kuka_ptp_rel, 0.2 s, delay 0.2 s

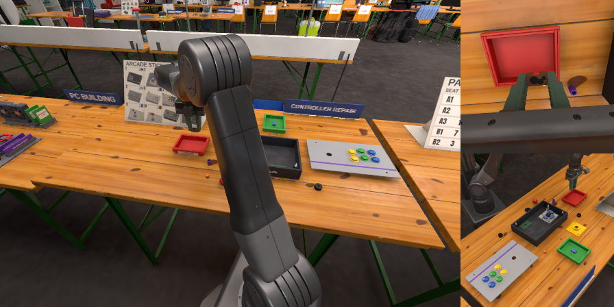R joints -57 42 59 0 79 41, 437 467 113, 0 -1 -100, 28 -96 1, 27. Torso joints 380. Base. Camera -94 40 568, 67 33 -67, 45 -90 0

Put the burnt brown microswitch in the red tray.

PTP_REL {A1 -0.14, A2 0.54, A3 0.06, A4 0.00, A5 -0.59, A6 0.14}
GRIP(17.8)
